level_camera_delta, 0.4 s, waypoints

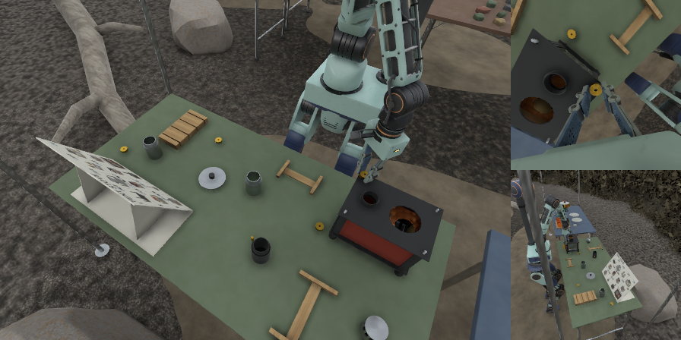R 333 679 503, 0 100 1, -38 -1 93, 25. Base. Camera 866, 0 80 60, 100 0 0

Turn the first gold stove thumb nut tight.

R500501500500594502488 B500500500
